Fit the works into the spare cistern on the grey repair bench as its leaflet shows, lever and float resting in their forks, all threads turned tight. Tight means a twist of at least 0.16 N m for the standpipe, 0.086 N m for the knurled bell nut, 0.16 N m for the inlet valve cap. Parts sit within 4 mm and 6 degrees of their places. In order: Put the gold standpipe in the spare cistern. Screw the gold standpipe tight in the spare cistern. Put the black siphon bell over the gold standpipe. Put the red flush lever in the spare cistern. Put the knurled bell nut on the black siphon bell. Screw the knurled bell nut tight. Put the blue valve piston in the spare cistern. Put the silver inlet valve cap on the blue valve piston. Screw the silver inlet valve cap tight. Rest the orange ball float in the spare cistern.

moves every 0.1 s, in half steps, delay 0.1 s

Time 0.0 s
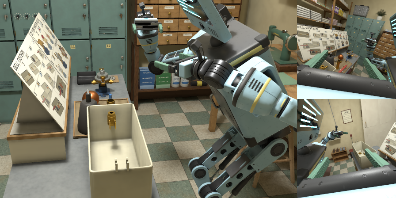C527 R500603622511506401401501489110e516670697 L519602523433508574574496567110e623620451

hold
B500501500
B502504501
B503509502
B505513503
B507517503
B508521504
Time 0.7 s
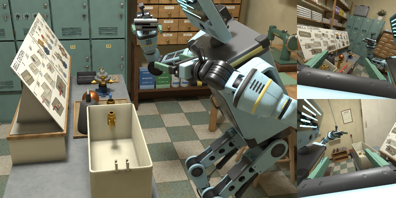C527 R499603618511506401401501489110e515670693 L519602520433508574574496567110e623620448

B509524504
B510528505
B511531506
B512533507
B513534507
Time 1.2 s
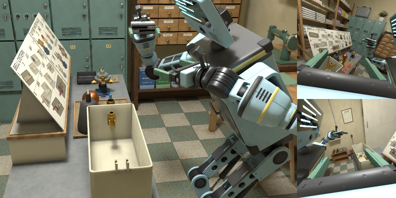C527 R497603601513506401401501487110e511670677 L518602504432508573573496569110e623620433

B514536507
B514537507
B514538507
B515538507
B515538508
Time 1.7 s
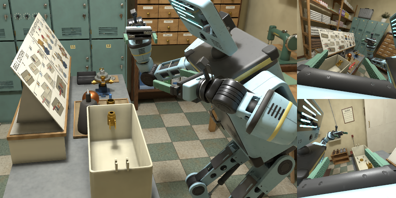C527 R493603577516506401401501484110e506670653 L517602480430508571571496571110e624620413

B514537508
B513536507
B512534506
B512531506
B511528506
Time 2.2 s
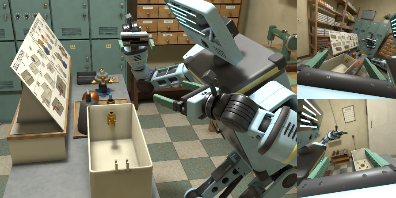C527 R491603553519506402402501481110e501670629 L517602457428508569569496572110e626620393

B510525505
B508522504
B507519503
B505515503
B504510502
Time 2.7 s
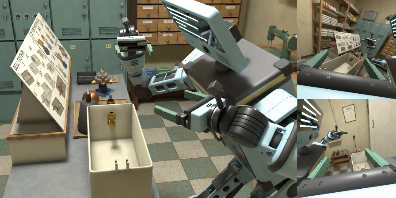C527 R489603537520506402402501480110e498670614 L518602441427508568567496574110e628620379

B502506501
hold
hold
hold
hold
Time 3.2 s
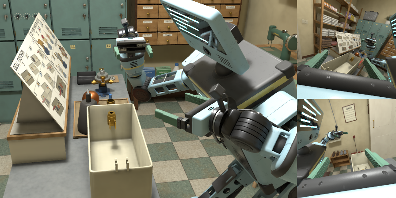C527 R489603534521506402402501479110e498670610 L518602438426508567567496574110e628621376

hold
hold
hold
hold
R500494500e502492508 L500494500
R502482500e507474518 L502482500e502482500
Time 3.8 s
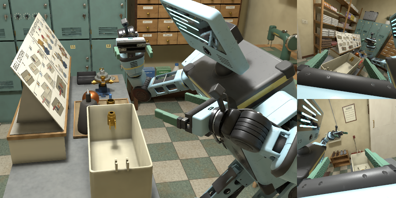C527 R489603534521506402402501479110e498670610 L518602438426508567567496574110e628620376

R502466502500500502500e509456524 L502466502500500502500e502468502
R502454502e509446522 L502454502e500462500
R502444500e507438520 L502444500e496462498
R502446500e507440516 L502446500e496462496
R502454502e511448511 L502454500498500500500e496464498
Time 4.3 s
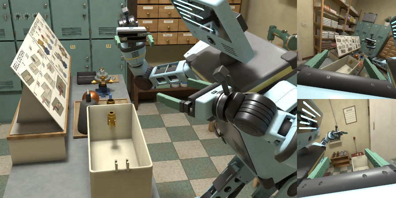C527 R490591534521507402402500479110e499658615 L519590438426507567567497574110e628613376

R502458500498500500500e513454509 L502458502e498464498
R502458500e513454509 L500458500e498466498
R500462500e512454507 L500462500e496470498
R500460500e512452507 L500460500e494474496
R500462500e514452507 L500462500e492478496
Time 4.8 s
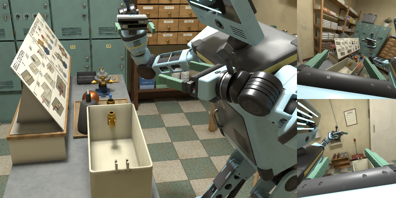C527 R490579534521506402402499479110e502644618 L519579438426507567567497574110e627603375

R500464500e518454507 L500466500e490484497
R498468500e523454509 L498468498e490486497
R496480498e527460511 L494480498502500498500e494484500
R492498498502500498500e521478509 L492498498e492496500
R494506498e508492506 L494506498e494506500
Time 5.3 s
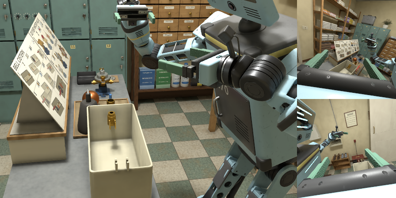C527 R490571534521506402402499479110e507632620 L518571438427507567567496574110e624598374

R496506498502500498500 L498506498500500498500
hold
hold
R491512517502500500500
R478532533506500500492
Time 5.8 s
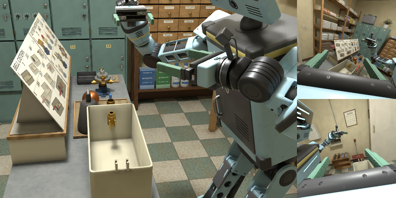C527 R489573534521507402402501479110e508631621 L518572438427508567567496574110e623599374

R467556552520502497500
R460572564536502496490
R456580571550504495500
R454584571556506495492
R454588569558508495500
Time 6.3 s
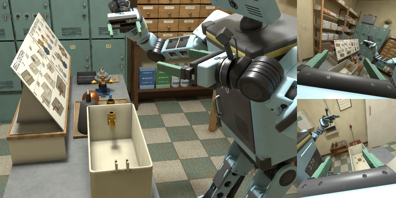C527 R479591550519534408402510483088e513627629 L518572438427508567567496574110e623599374

R456590569558510495493
R458592568556512497500
R460594564556514499492
R463598560556516499500e507470518
R467600556556516501492e509470518
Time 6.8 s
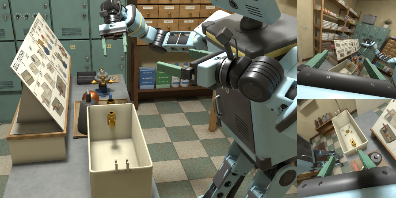C527 R467616568513576436402519502072e515618635 L518572438427508567567496574110e623599374

R471604552556516503500e504486508
R474606544554516505500
R482612533554518507500
R489610523552518507500
R495606514542516508500
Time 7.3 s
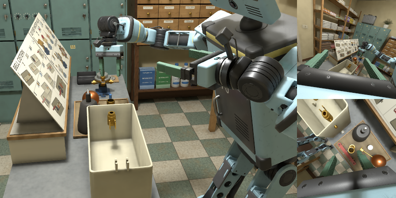C527 R461646580504598481404509525064e516616636 L518572438427508567567496574110e623599374

R496600508530512506500
R498578504516506503500
R500554500506502502500
R500526500
hold
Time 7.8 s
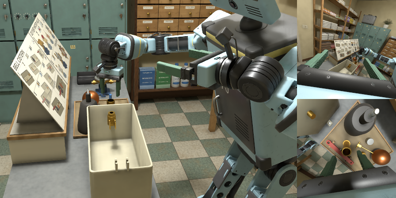C527 R460667581500600500405500533064e516623634 L518572438427508567567496574110e623599374

hold
hold
hold
Re498492502
Re496476506
Re496468508
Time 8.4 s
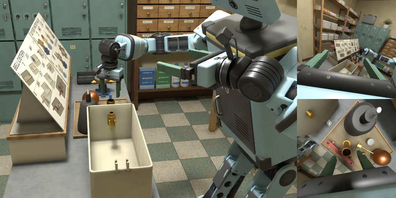C527 R460667581500600500405500533064e516622634 L518572438427508567567496574110e623599374

Re496466508
Re496468506
Re496468504
Re496468504
Re496470504 L500500500
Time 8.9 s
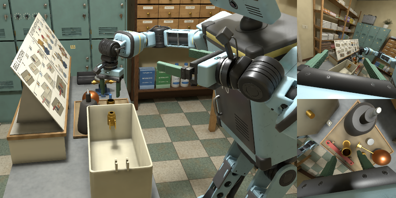C527 R460667581500600500405500533064e515613636 L518571438427508567567496574110e624599374

Re496472502
Re496472500
R500500500e496472500
Re496474500
Re496474498
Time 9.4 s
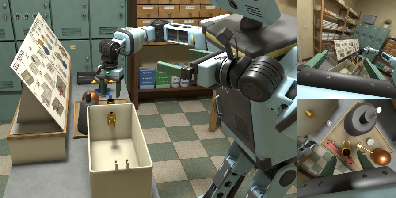C527 R460667582500600500405500532064e514606637 L518572438427508567567496574110e623599374

Re496472496
Re496474496
hold
hold
hold
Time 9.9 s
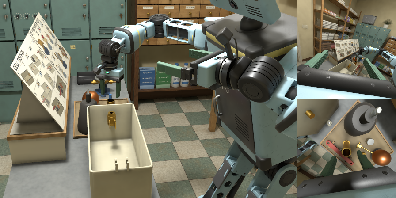C527 R460667581499600500405500532064e513600637 L518572438427508567567496574110e623599374

hold
R502516502500498500500
R502532502
R500544502500498500500
R498546500500498500500
R500538500
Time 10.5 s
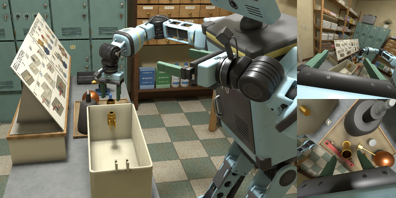C527 R460673582500600500405500531064e513601636 L518572438427508567567496574110e623599374

R500526500
R500514500
R500504500
hold
R500500500500500500460
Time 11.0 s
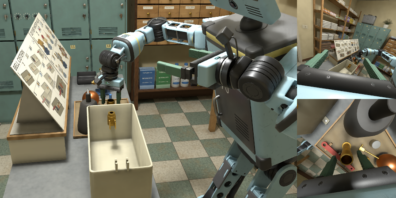C527 R460679582500600500405500531064e512604635 L518572438427508567567496574110e623599374

R500500500500500500460
R500500500500500500464
hold
hold
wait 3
R500476500
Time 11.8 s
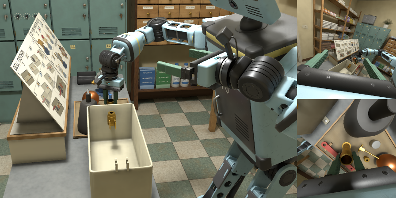C527 R460679582500600500405500531035e512604635 L518572438427508567567496574110e623599374

R500450500500498500500
R500418498500488500500e506470508
R502398496500476500500e504464506
R503382486500456500500e502464502
R507380474500438500500e494466492
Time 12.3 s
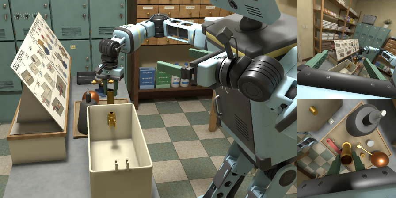C527 R460663581500600500402500522035e514598637 L518571438427508567567496574110e623599374

R507384454500428500500e481464477
R512396433500422500500e470464464
R515412411500420500500e461464450
R518430397500420500500e454470438
R520448387500420500500e452472427
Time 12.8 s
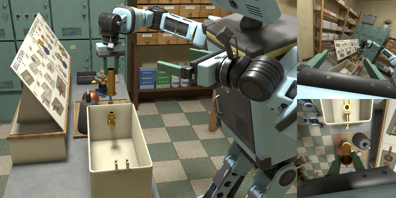C527 R463635567500600500410500457035e508589630 L518571438427508567567496574110e624599374

R521464381500420500500e451476417
R521478377500420500500e455480410
R523490377500420500500e459488404
R521494375500420500500e464494398
R523502375500420500500e470496394
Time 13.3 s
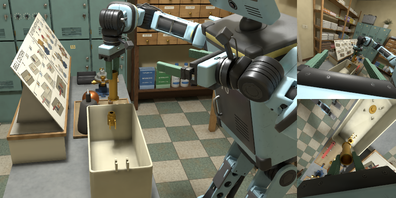C527 R469626535500600500464500407035e495583606 L518572438427508567567496574110e623599374

R523510377500422500500e478500393
R521516377498422500500e486504393
R521520377498420500500
R523534380500420500500
R522546385500420502500
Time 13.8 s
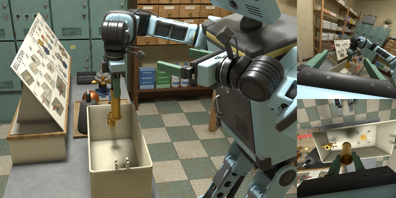C527 R475629501500600500538500407035e490584576 L518571438427508567567496574110e624599374

R518558393498422502500
R515576407498428500500
R512590425500438500500
R507596450500456500500
R504592470500476500500
